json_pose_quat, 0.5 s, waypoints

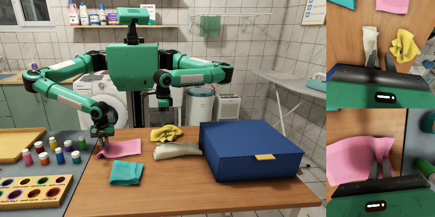R 534 -138 824, -1 0 -100, 9 -100 0, 12. L 546 164 974, -2 0 -100, -100 0 2, 24. Base. Camera 1388 108 1391, -92 6 -39, 7 100 0
{"right": {"position": [0.534, -0.138, 0.824], "rotation": [0.002, 0.999, 0.043, -0.004], "gripper": 0.012}, "left": {"position": [0.546, 0.164, 0.974], "rotation": [0.006, 0.706, -0.708, -0.007], "gripper": 0.024}, "base": [0.000, 0.000, 0.000]}

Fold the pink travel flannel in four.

{"right": {"position": [0.530, -0.116, 0.857], "rotation": [0.049, 0.998, 0.043, -0.008], "gripper": 0.009}}
